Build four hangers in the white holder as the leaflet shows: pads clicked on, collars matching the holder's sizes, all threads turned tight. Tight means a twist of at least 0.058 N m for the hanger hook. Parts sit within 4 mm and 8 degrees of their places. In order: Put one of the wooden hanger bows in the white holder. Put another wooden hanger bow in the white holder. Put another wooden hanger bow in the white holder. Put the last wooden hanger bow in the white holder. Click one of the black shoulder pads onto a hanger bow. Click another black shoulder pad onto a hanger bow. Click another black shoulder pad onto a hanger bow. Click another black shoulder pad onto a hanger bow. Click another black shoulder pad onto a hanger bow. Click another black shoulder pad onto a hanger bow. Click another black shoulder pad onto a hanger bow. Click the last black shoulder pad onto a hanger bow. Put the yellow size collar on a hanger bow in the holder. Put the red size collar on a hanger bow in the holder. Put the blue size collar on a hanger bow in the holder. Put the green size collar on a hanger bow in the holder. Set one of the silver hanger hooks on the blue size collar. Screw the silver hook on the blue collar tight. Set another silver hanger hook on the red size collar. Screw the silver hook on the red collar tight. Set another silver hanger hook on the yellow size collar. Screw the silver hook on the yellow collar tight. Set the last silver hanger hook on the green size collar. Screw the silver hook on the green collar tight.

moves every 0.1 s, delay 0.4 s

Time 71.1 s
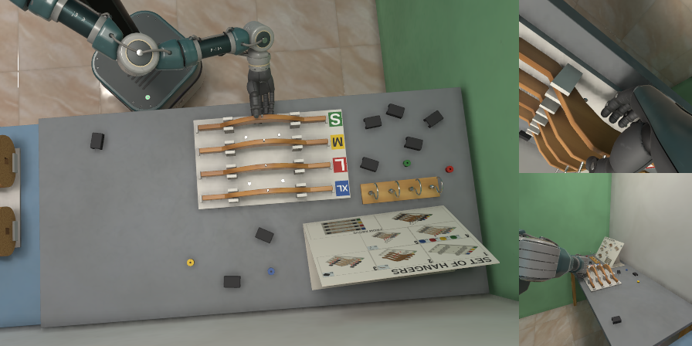C582 R493818336507505400502600505056t515511624i521582625m504582625r488582622l473583609e420766360

R499499505
R499499509
R499498515
R499495518e504497505
R499494515e504496503
R499494510499500500500
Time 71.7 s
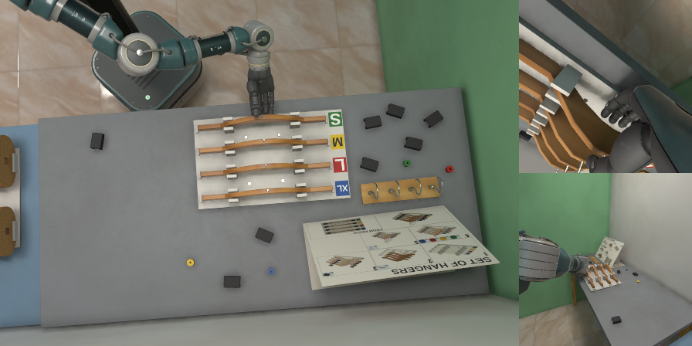C582 R493818337507505400502600505054t515512624i521582626m504581625r488582622l473584609e420766360

hold
R499498502
hold
hold
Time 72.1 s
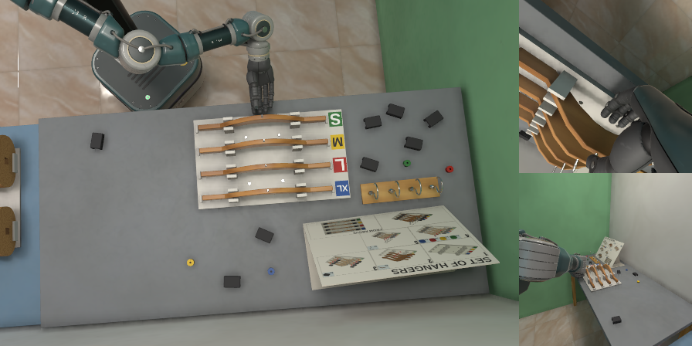C582 R493816343507505400502600505054t515512624i521582626m504581625r488582622l473584609e421765361

hold
Rt500497501i499503501m500495498r500498499
Rt500490501i497511501m500482489r500485495l501493500
Rt500482500i495519499m501469471r501465478l504471493
Rt500480498i495519497m502469458r502462458l506456473
Rt500485498i497513497m502483464r502475451l505464457
Rm501493478r502492467l502485461
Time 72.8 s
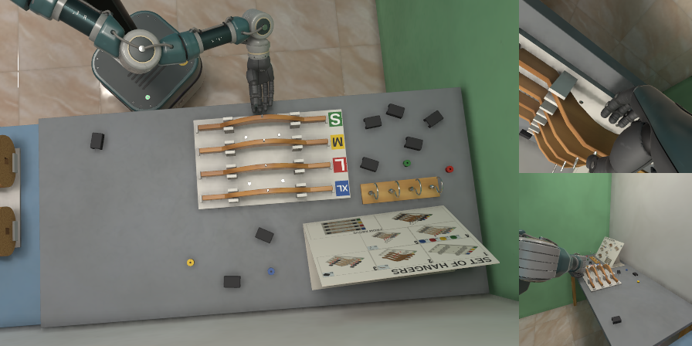C582 R493816344507504400502600504055t515512624i521582626m504580625r488582622l473584609e421765361

Rm500499491l501498479
Rm500499496
Rr500500499l501500498
Rl500500498
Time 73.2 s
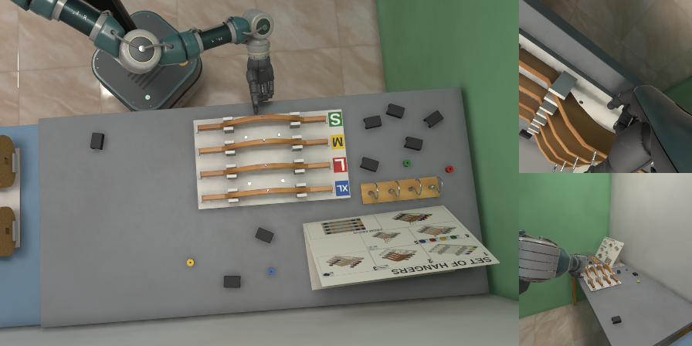C582 R493816344507504400502600504069t515491624i516603624m506545584r490541581l478540584e421765361

Rl500500498
Rl500500498
hold
Rt500501500i499496501
R497499500502500501500t500506501i499487502
R493497500505501501500t500511501i499482502
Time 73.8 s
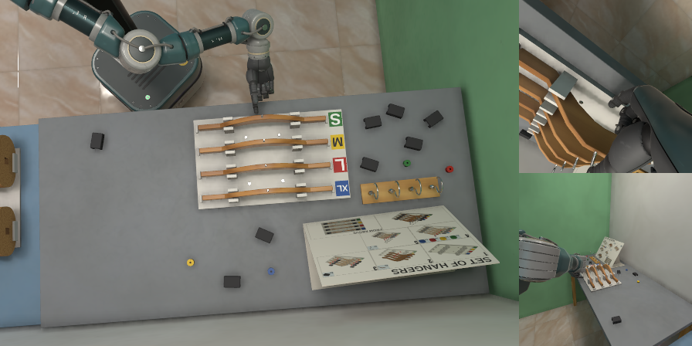C582 R493816344507504400502600504072t515488623i516605624m506544574r490540567l479539560e421765361

R485495498509503502500t500515501i500485501
R478493497513504504500t500513500i500489500
R474492495515505505500t500512500i500490500
R472492495517506505500t500513500i500496500
R471493495517508504500t500506500i500495500
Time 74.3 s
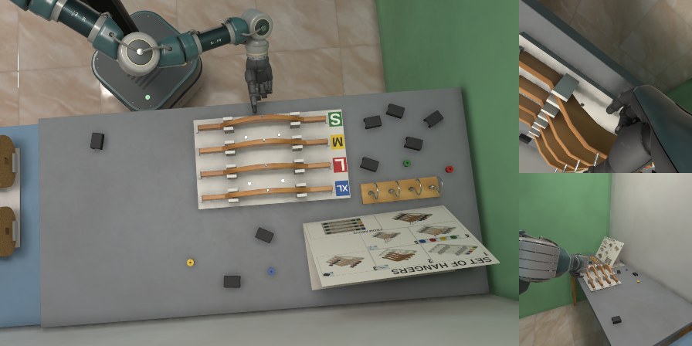C582 R491815344506509401501600509056t515496624i515590626m506544574r490540567l479539560e420765360

R471494495517509504500t500504500e482498478
R471496495517509504500t500503500e482498479
R471497495517509504500t500499500e480501481
R470499495517510503500t500509499i501489498m500500499r500500498l500500498
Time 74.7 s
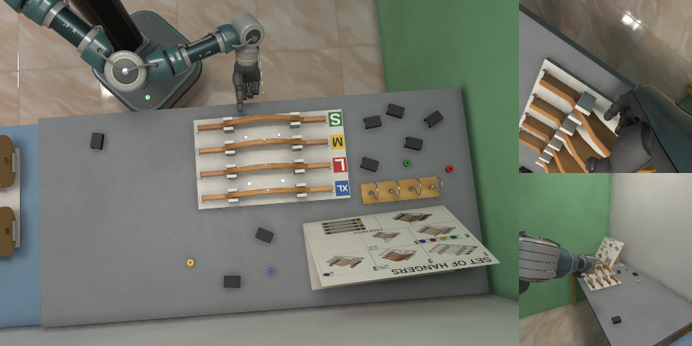C582 R480813341497531405495595531035t515512624i515580626m506544574r490540567l479539560e414765349

R470499494516511503500t500502500i500499500m500500501r500500499l500500499
R470500494516512503500m500500501
R470500494515512502500m500500501r500500501
R470500494515512501500
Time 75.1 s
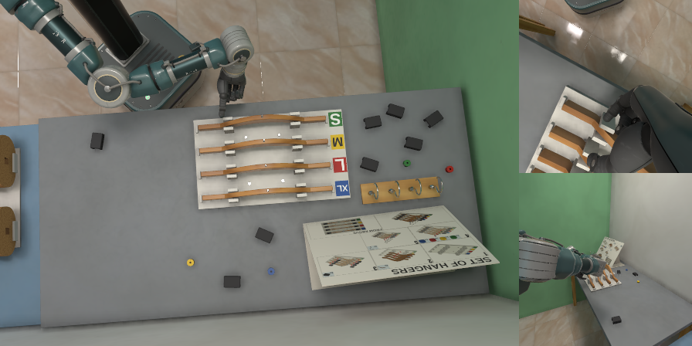C582 R467813339483553417495584554032t515514624i515578626m506544574r490540566l479539560e405765340

R470499493515513501500
R470500493514513501500
R470500494513514500500
R470500494513514499500
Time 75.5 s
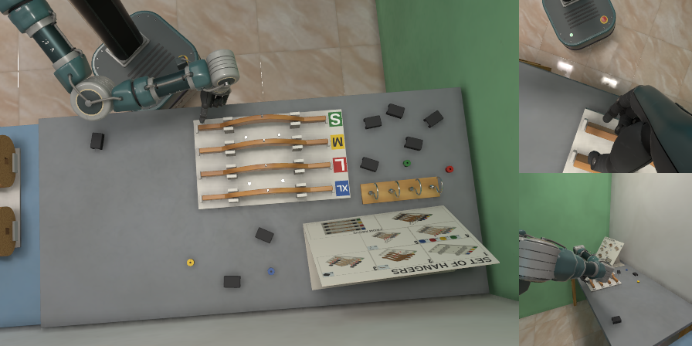C582 R454813337469569435503570572028t515517624i515577626m506543575r490540566l478539559e395768333

R470500493513515499500
R469501493512515499500
R469501493511516498500
R469501494511516497500
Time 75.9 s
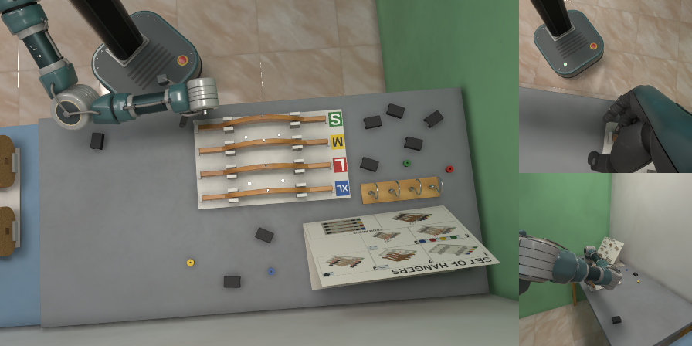C582 R441814334458580457518554583029t515517624i515577626m506543575r490540566l478539559e382771329

R469501494510516497500
R469501493509516497500
R469501493509517496500
R469501494509518496500
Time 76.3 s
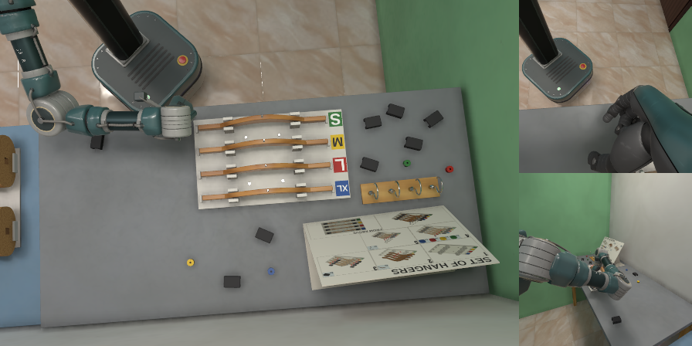C582 R428814331453587482538538584029t515517624i515577626m506543575r490540566l478539559e367774326

R468501494508518496500
R469501495506517496500
R469501495505518496500
R470501495505518496500e452484507
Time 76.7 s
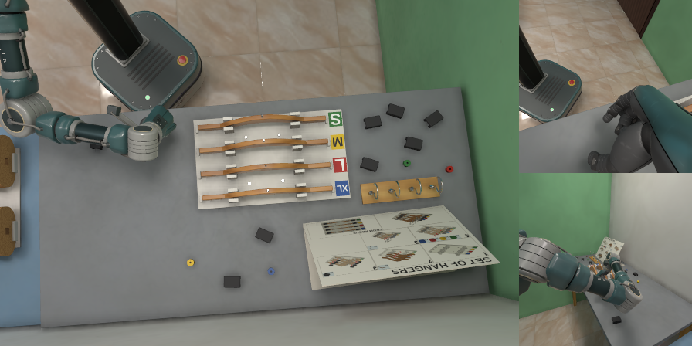C582 R415815329456590505559524577029t515517624i515577626m506543575r490540566l478539559e349776325

R469501494505518496500
R469501495504519496500
R470501496503519496500
R471501496503518496500
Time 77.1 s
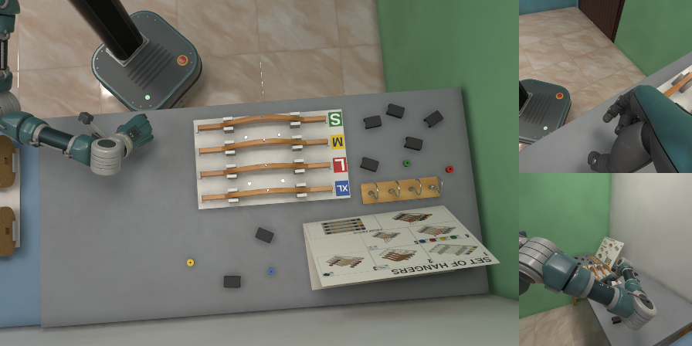C582 R403816327466591524578514561029t515517624i515577626m506543575r490540566l478539559e330773327

R472501496502518497500
R475501496501516498500
R481501498501513498500e481466505
R485501499501510498500e486480507
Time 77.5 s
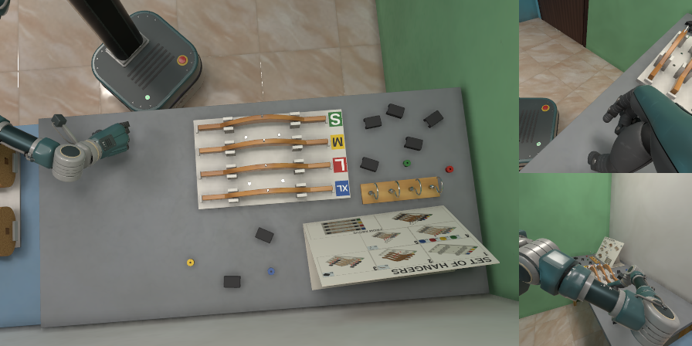C582 R391816324479591537592506538029t515517624i515577626m506543575r490540566l478539559e310763330

R486501500501509499500e485496513
R483502500500511499500e480515525
R477504499500515499500
R475508498500515499500
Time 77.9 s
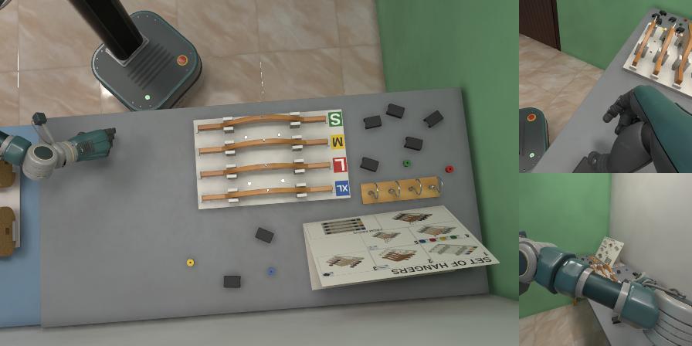C582 R382817323491590542598502517029t515517624i515577626m506543575r490540566l478539559e298747333

R481512499500512500500
R491514499500507500500
R497512500
R500508500
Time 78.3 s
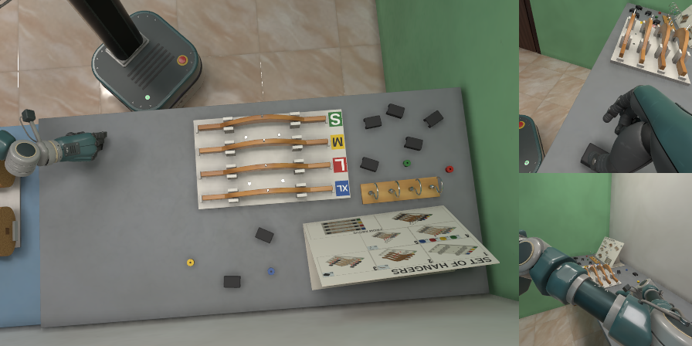C582 R374818321501590543600500499029t515517624i515577626m506543575r490540566l478539559e289751343

hold
hold
hold
hold
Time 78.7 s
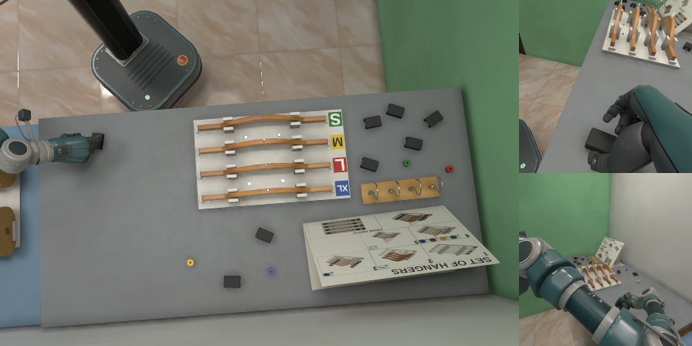C582 R370823321505590543600499491029t515517624i515577626m506543575r490540566l478539559e286755350

hold
hold
R501499502
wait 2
R501500500
R502504499500501500500
R503509499
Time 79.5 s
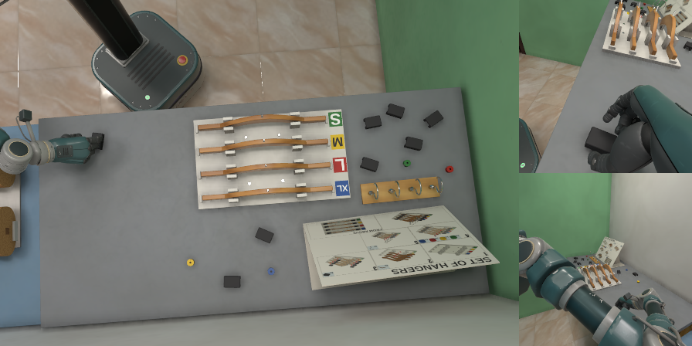C582 R371824321504590543600500491029t515517624i515577626m506543575r490540566l478539559e286756350

R505513498e506501492
R505516498500501501500
R503517498
R502515500
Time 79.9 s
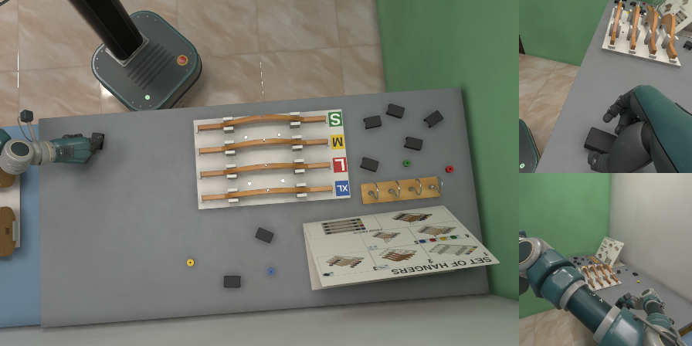C582 R371825321505590543599500490029t515517624i515577626m506543575r490540566l478539559e286756349

R501511501
R500506501
R500503501
hold
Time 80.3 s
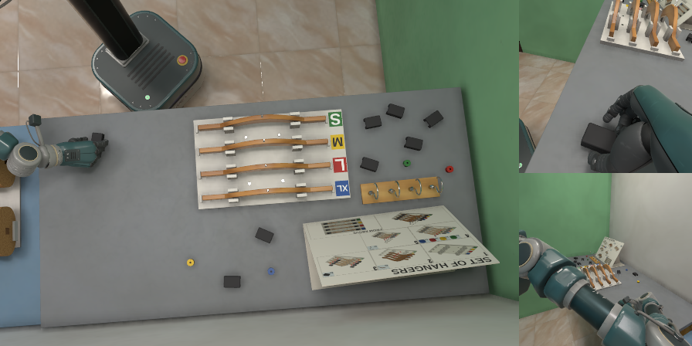C582 R373831319504590543599501489029t515517624i515577626m506543575r490540566l478539559e289757346

hold
hold
Rt500507500i500494500
Rt500512500i500488500
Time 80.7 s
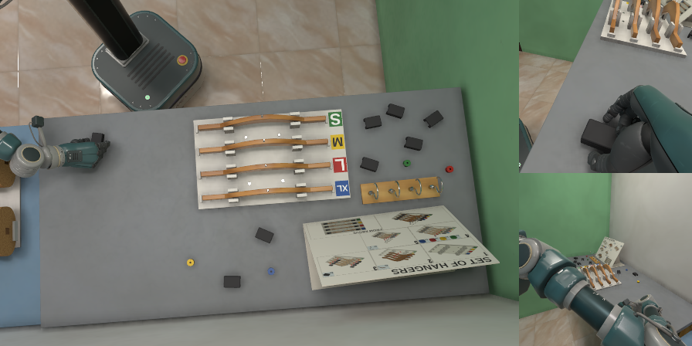C582 R373834319504590543599501489029t515516624i515577626m506543575r490540566l478539559e290759346

Rt500513500i500487500
Rt499503500i500497500
Rt500507498i501491497m500500498r500500499
Rt501515496i503484495m500500497r500500497l501501498
Rt501514496i502486496m500500497
Rt500508498i501493498m500500497r500500497l501501497
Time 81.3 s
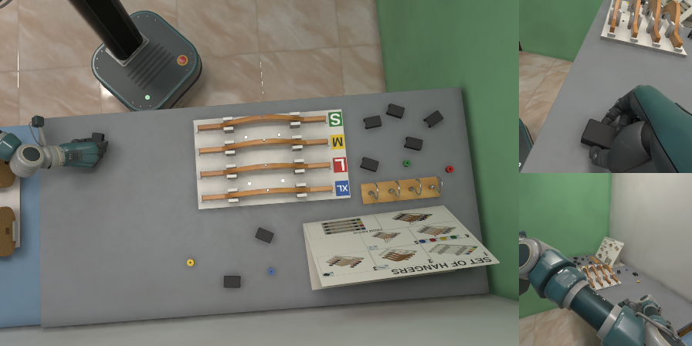C582 R373834320504590543599501489017t515524625i515569626m506543575r490540566l478539559e290758346

Rm500500497r500500497
Rm500500497r500500497l500500498
Rm500500497r500500497l500500498
Rm500500497r500500497l500500498
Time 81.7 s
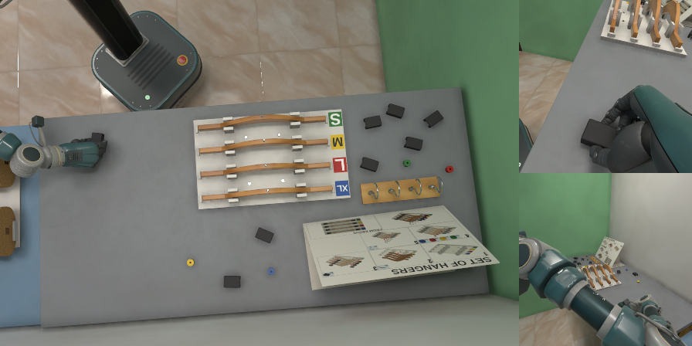C582 R373834320504590543599501489015t516525624i516567625m506543572r490540564l479540558e290759346

hold
R500497501m500500497r500501497l500501498
R500492501
R503486498500502500500
R508481493500504500500m500501498r499501499l500501499
R516481484500509501500e505489488
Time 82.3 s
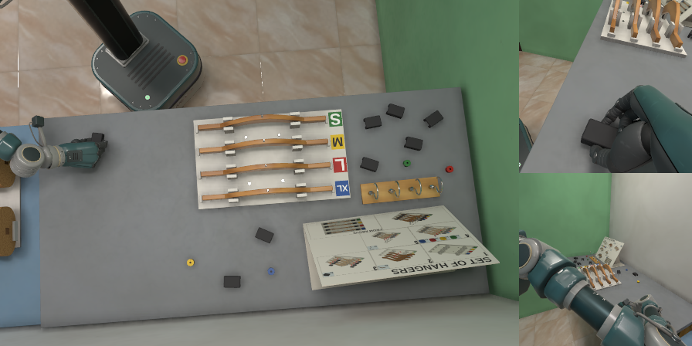C582 R373834320504590543599501489016t516525624i515567625m506544567r490540559l479540554e290759346

R524486475501514501500e512490481
R531490468501517502500t501508498r500502499l500500499
R534493467500519502500t501509498i501491498
R535494468500520502500t501511498i501489498
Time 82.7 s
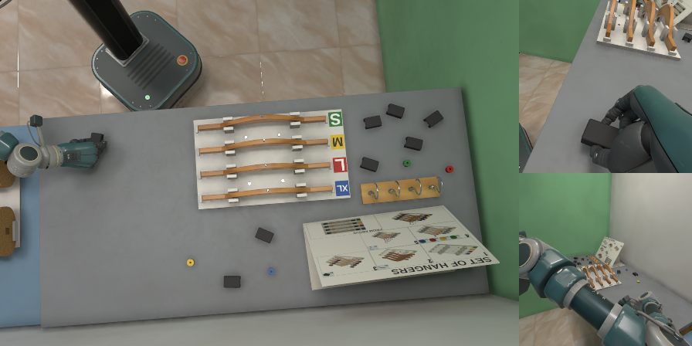C582 R374829318505590543599501486016t515525624i515567625m506544564r490541557l478541552e289756346

R535495472500520502500t501513497i501487497
R536494475500520502500t501515496i502485496
R538494478501520501500t502517496i503483495
R539494482501520501500t502519495i503482494
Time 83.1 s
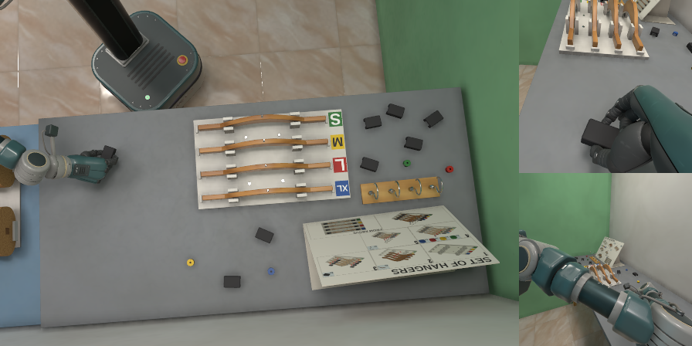C582 R386825306512590542593504465016t515525624i515567625m506545563r490543556l478542551e295752337

R540495486501519501500
R541495490501519502500
R542495494502520502500
R544494498501520501500
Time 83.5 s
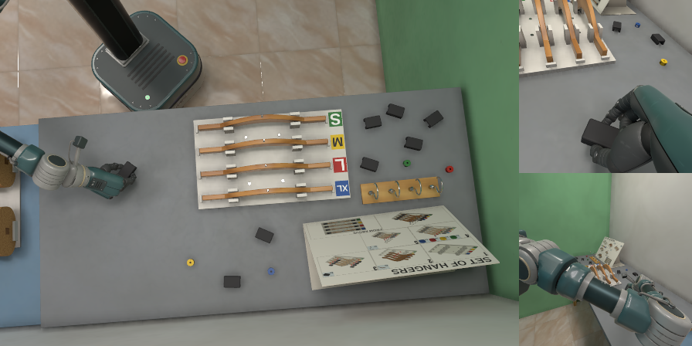C582 R402823295521590538580507440015t516525624i515567625m506545563r490543556l478542551e304758332

R544494501501520501500
R545494504501520501500t501517495i503484495
R546495507502520501500t501510498i502490498
R547496510502520500500t500508498i501492498m500501499
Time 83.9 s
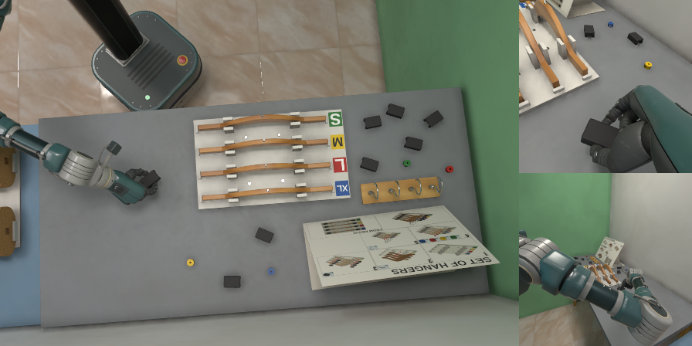C582 R420821290529590534561510421015t516526624i515567625m506545563r490543556l478542551e317768329

R547496512501520500500t500507498i501493498
R542498512501517501500
R534503511501513501500
R521507507501509500500
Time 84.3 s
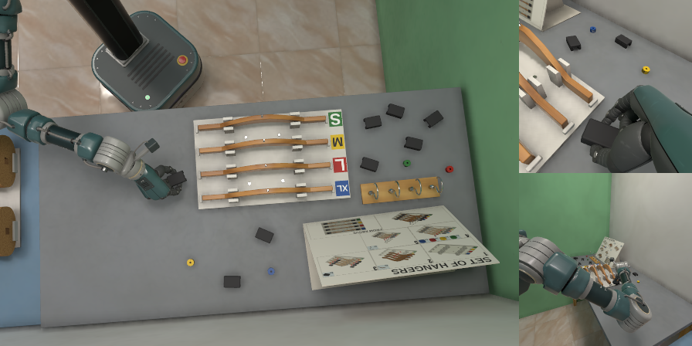C582 R439819290536589527536513408016t516525624i515567625m506545563r490543556l478542551e334779329

R510509504
R502507502500502500500
hold
hold
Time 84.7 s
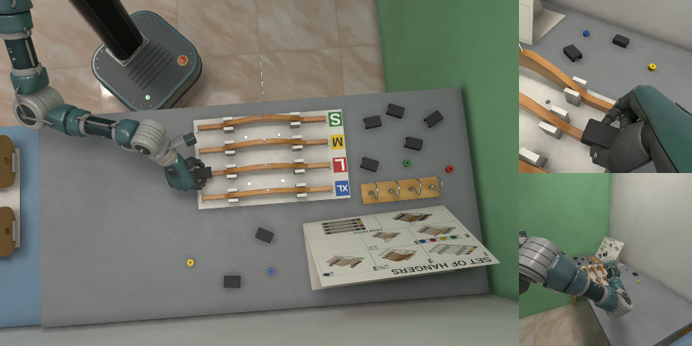C582 R457819295541589519513515402017t516525624i515567625m506546562r490543556l478542551e354786332

hold
R501500501
R501501500499500500500
R501503499
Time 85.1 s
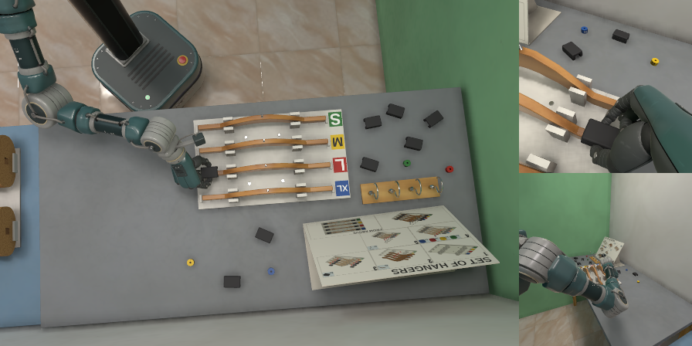C582 R459822295542589518508516402017t516525624i515567625m506546562r490543556l478542551e357787334

R500504499
R500505500
R500505501499500500500
R500504503
R500502504
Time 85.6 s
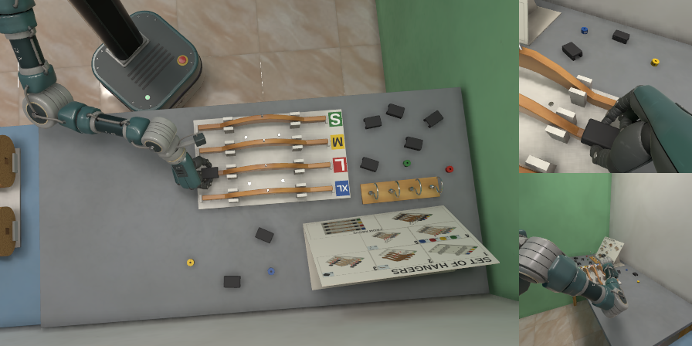C582 R460822295542589517508515401017t516525624i515567625m506546562r490543556l478542551e357788334

R500500505499500500500
R500500505497500500500
R500501504493500500500
R500503503490500500500
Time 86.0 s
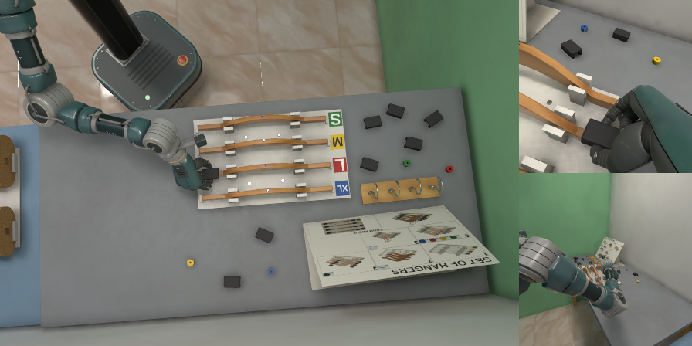C582 R460825295542589517508514401017t516525624i515567625m506546562r490543556l478542551e357788335

R500503503490500499500
R500501501493500499500
R500500501496500500500
hold
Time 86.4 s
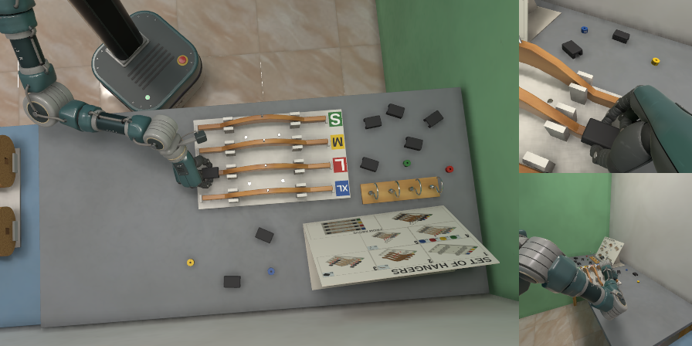C582 R460825296542590512508510401017t516525624i515568625m506546562r490543556l478542551e357789336

hold
hold
hold
hold
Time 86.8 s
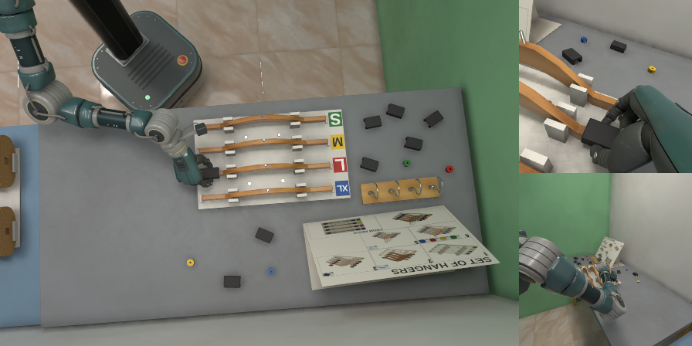C582 R460826296543590503508499400017t516525624i515568625m506546562r490543556l478542551e356791337

R499499500
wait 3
R499501501t502513497i502487497m500499501r500500501l501500501
R499503501t502519495i502481495
R500503501t502520495
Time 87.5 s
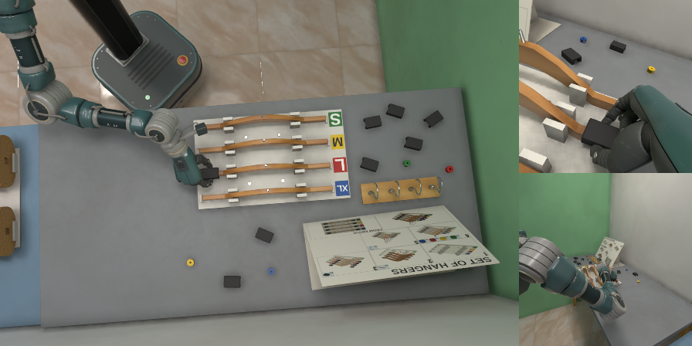C582 R460826295543590503508499400017t516525624i515568625m506546562r490543556l478542551e355791337

R502501501i503481494r500500499
R501501501i503481494l500500499
R500503501
R499507501t502522493i503479493
R499510501t502527491i504474491
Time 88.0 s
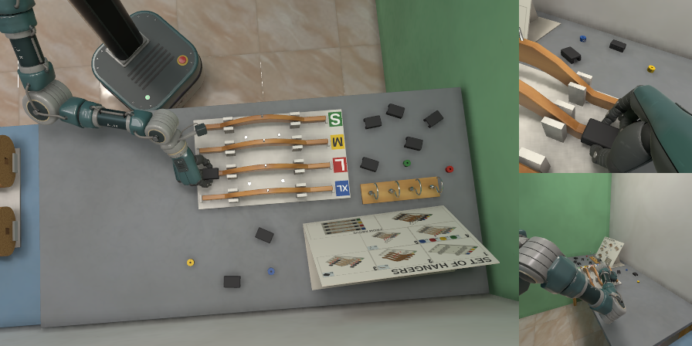C582 R460827295543590503508499400015t516526624i515567625m506545563r490543557l478542552e355791338

R500510501t503531488i505471488
R500509501t503535486i506467486
R500504501t504539483i507464482
R501499501t503542480i505460478
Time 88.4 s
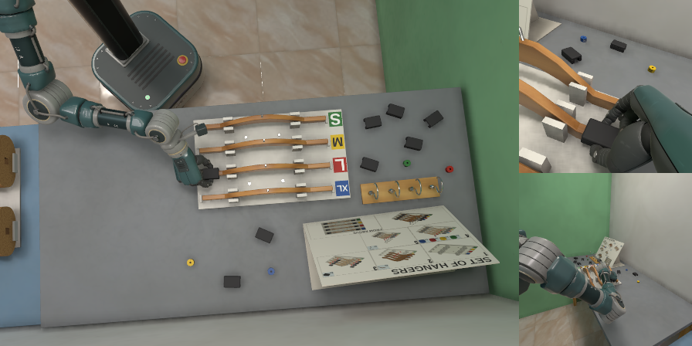C582 R460827295543590503508499400015t516525624i515566625m506545563r490543556l478542551e355791338

R500495501500496501500
R500492501499495500500i507460479
R499492501499502500500t504539482i507462481m500501499
R499494502500511500500t503540481
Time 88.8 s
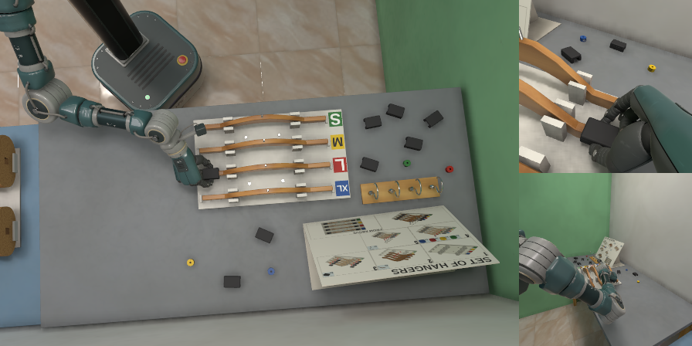C582 R460828295544590503508499400014t518526624i517566625m506545563r490543556l478542551e355791338

R500497502500507500500t504542480i508460479
R500498501500498499500t505538483i507463482
R500499500500495499500t506537484i507464483
Rt504530489i505471489m500500499r499501499l500501499
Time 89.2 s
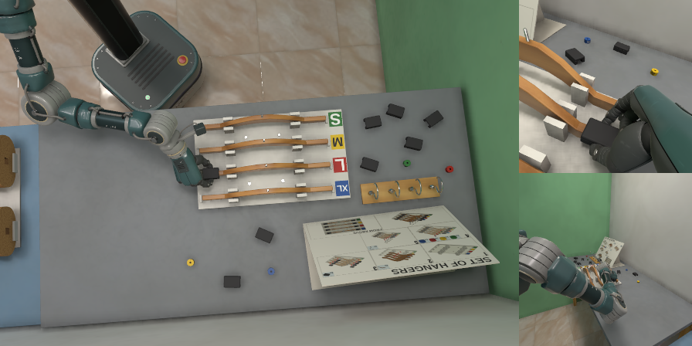C582 R460826295543590503511499401014t517526624i515566625m506545563r490543556l478542551e355791337

Rt503522493i504479493
Rt501519494i502481494
Rt500524492i501476491m500500501
Rt501520494i502480493m500500501l500500501
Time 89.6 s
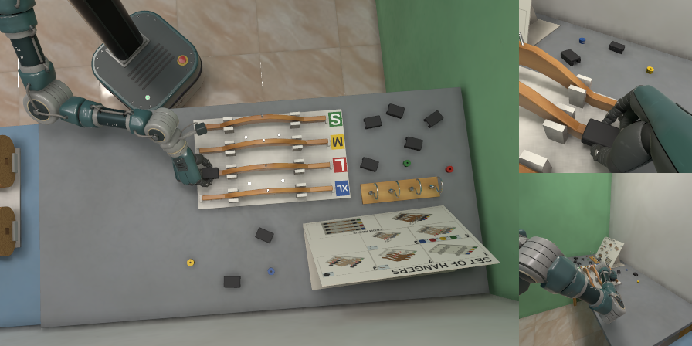C582 R460825295543590503508499400015t516526624i515566625m506546562r490543556l478542551e355791338

R499503501t501507499i502493499l500500501
R499506501t502500500i502501500m500500499l501500500
R500506501t501499500i501502500m500500499l500500499
Rt501499500i501502500
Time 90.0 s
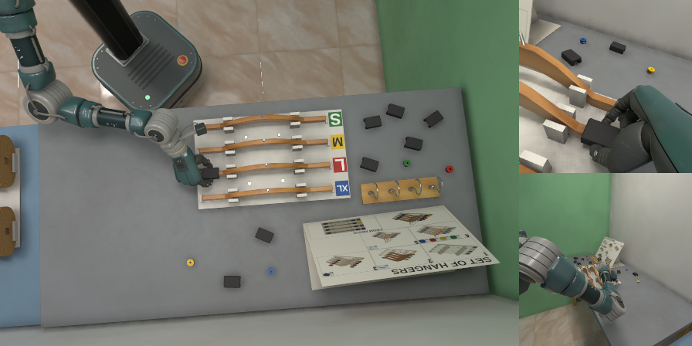C582 R460825295543590503508499400015t516526624i515567625m506546561r489544555l478543550e355791338

Rt500498499i501502500
R500498502t500494499i500505500m500499503r500499502l501499502e500497497
R500495502t499495500i499505500m500498507r501497505
R500490501t499497501i499503500m500499508r500498504l502497505
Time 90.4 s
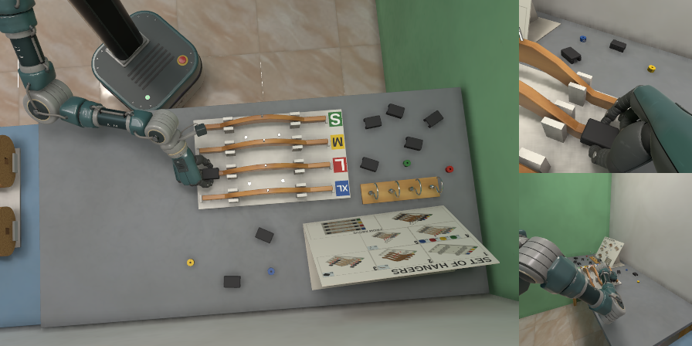C582 R460827295543590503508499400018t517524624i516568625m506546561r489544555l478543550e355792338

R499483501t499500501i499501500m500499508r500498506l501498504
R496477499i499500500m500500506r500500504l501497505
R488479492t499501500m500500504r500500503l500499505
R479484484t499501500r500500502
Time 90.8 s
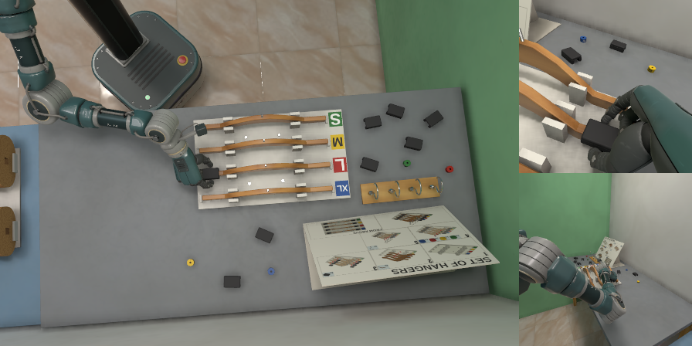C582 R460827295544590503508499400025t517519623i517573625m506544564r490542557l478542551e355791337

R468494475m500500501r500500502l500501503
R462501470m500500501r500500502e468487491
R458506467r500500502e466485491
R458505466e468485493
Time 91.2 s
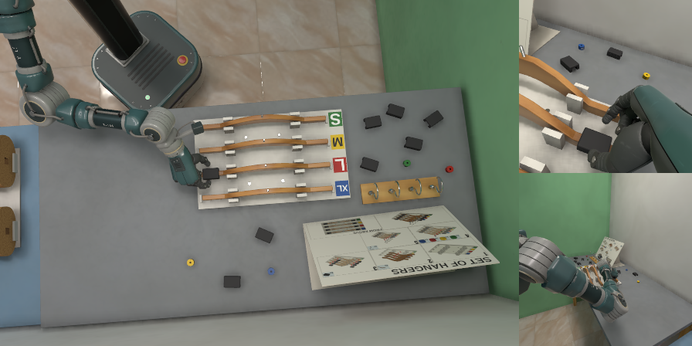C582 R458819294544590503508499400025t516519624i515574625m506543573r490541563l479538557e354789335

R458506467r500499501e470485495
R459505467
R461505469
R464505472
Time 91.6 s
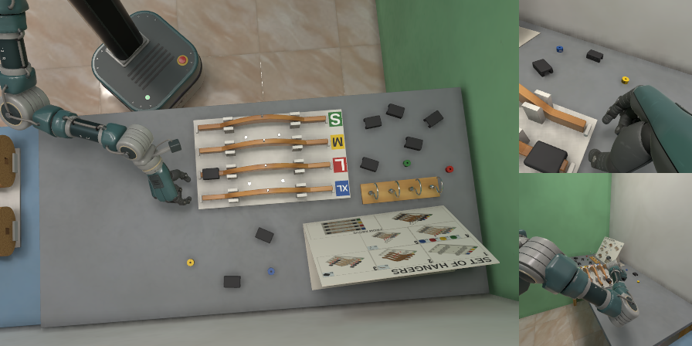C582 R443819281543590503508499400024t515520624i515574625m506544574r490541565l478539560e341784332

R472504479
R482502487
R492500494
hold
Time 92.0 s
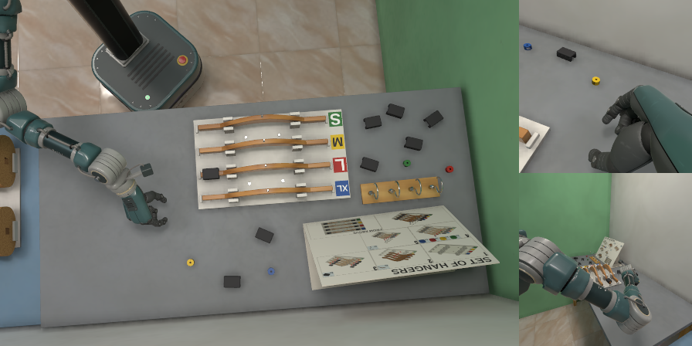C582 R426822267543590503508499400024t515520624i515574625m506544574r490540566l478539560e330778330

hold
R500499502
hold
hold
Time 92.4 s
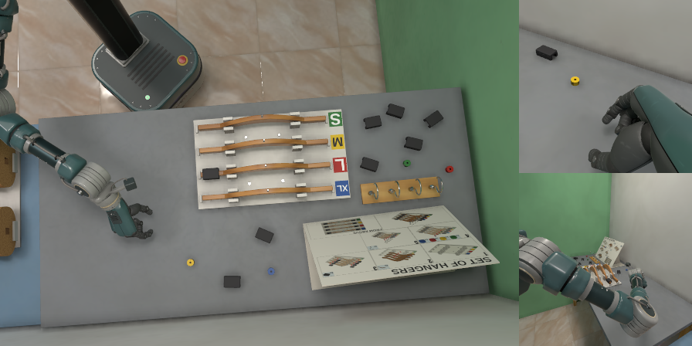C582 R418823260543590503508499400024t515520624i515574625m506544574r490540566l478539560e325775329

hold
R500499502
hold
R500499502
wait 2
B501501499
B505504498
B510509495
B516515492
